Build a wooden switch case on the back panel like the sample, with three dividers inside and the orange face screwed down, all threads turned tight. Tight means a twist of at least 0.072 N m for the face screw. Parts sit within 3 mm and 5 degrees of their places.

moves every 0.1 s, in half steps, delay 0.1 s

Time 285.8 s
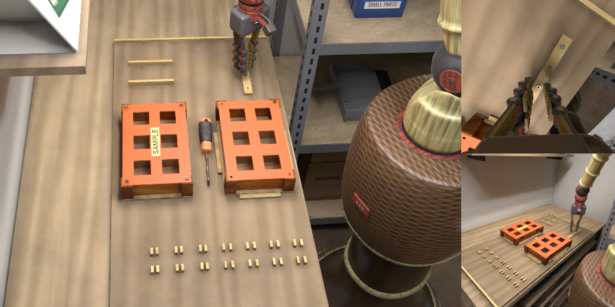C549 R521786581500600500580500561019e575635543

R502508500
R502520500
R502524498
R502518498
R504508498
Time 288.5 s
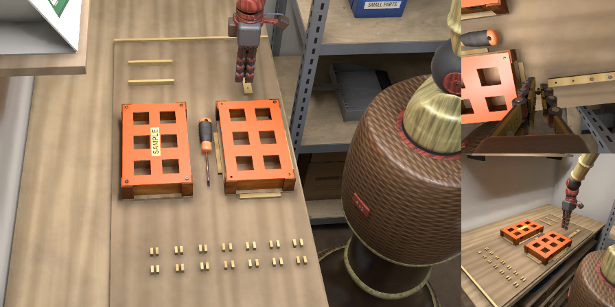C549 R518772550500600500469500595008e582624523

R496484410498396500500
R496490412498396500500
R496494410498394500500
R496496410498394500500
R496498410498396500500
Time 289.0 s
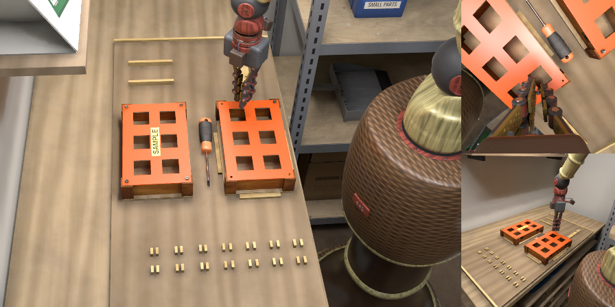C549 R516770528500600501406500535008e584621512

R496498410498396500500
R496498410498396500500
R496498410498396500500
R494496409498396500500
R494496409496396500500
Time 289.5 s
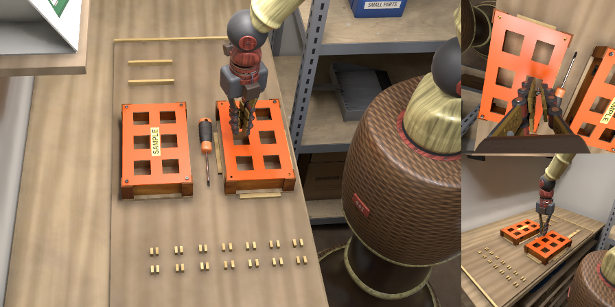C549 R514770500500600502425501433008e583621502

R496498414496400500500
R495500422498410500500
R498506444498436500500
R498510468498464500500
R499508488498484502500
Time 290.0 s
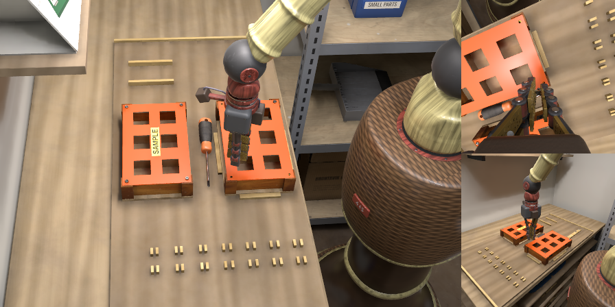C549 R513771483500600501484501401008e581623495

hold
R502498502498500500500
R502496502
hold
hold
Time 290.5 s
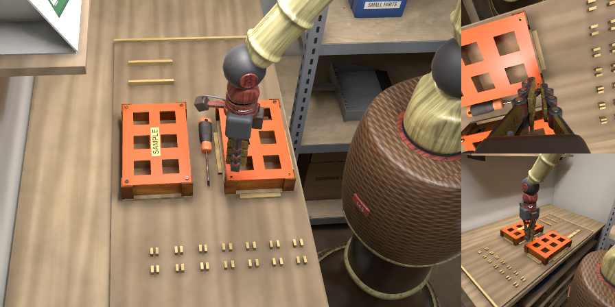C549 R513772482500600500488500401008e580623495

hold
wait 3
R502510502
R502524502
R502524502
R502516500
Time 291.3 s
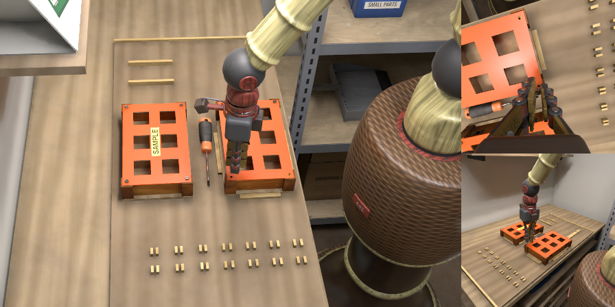C549 R513776482500600500488500401008e578625494

R502510500
R504508500
hold
R502502502
R502502502
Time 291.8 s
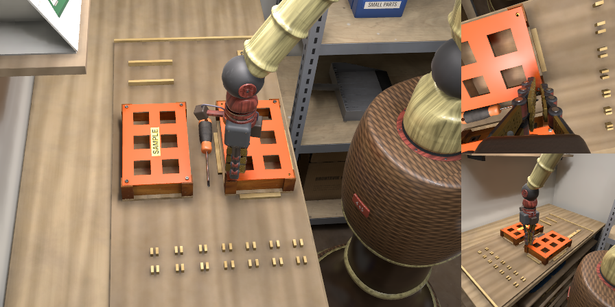C549 R513779482500600500488500401008e576626494

R502502500
hold
R502498500
hold
hold
R502500500
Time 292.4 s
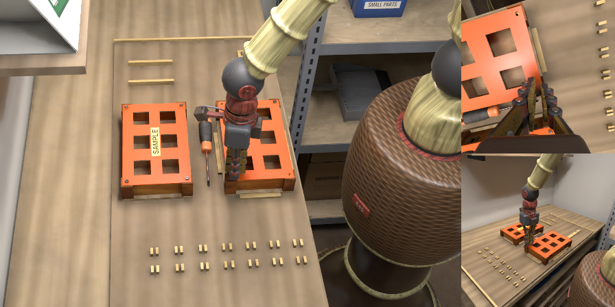C549 R513780482500600500488500401008e576627494

R502502500
R502504500
R502502500498508502500
R500500498500548502500
R498498496500592500500
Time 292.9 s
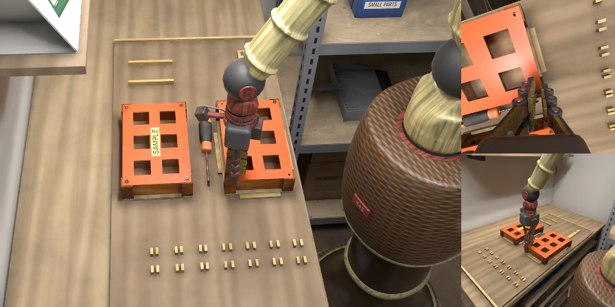C549 R513780482499600500473500404008e575627494

R498498494500614500500
R496498496500618500500
R496498496498616500500
R496498498498616500500
R496498500500618500500
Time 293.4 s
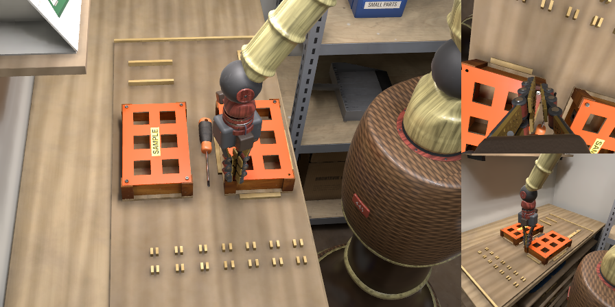C549 R511780481500600500402500479008e574628493

R496498502500618500500
R496498502500616500500
R496498504500616500500
R498498504500618502500
R498498506500618502500
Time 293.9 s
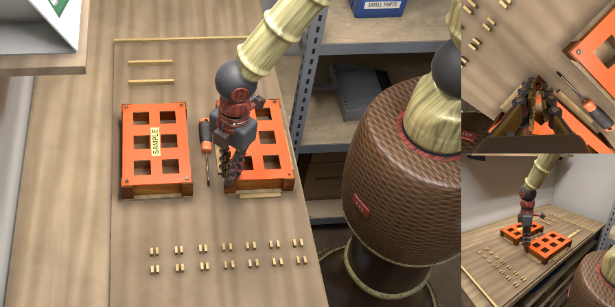C549 R509780481500600500438500578008e573628493

R500498506500616500500
R502498506500616500500
R504498506500618500500
R504498506500618500500
R506498506500616500500
